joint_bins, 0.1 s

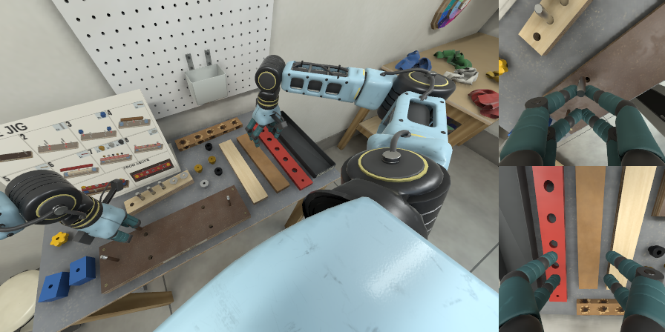R joints 63 82 -67 113 85 -88 -50, 412 -372 121, 0 0 -100, 16 99 0, 63, tips 19 -40 131, 19 40 131, -19 40 131, -19 -39 131. L joints 115 34 -128 115 -80 60 -68, 408 120 97, 1 0 -100, -77 -64 0, 5, tips 19 10 130, 19 -12 132, -19 -5 130, -19 5 130. Torso joints 688. Base. Camera 108 -47 576, 43 -37 -82, -64 -76 0

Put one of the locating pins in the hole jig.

128 128 128 128 128 128 128 144 128 128 128 128 128 128 128 128 128 128 128 128 128 129 128 129 127 128 128 0 128 128 128 128 128 128 128 128 128 128 128 128 128 128 128 128
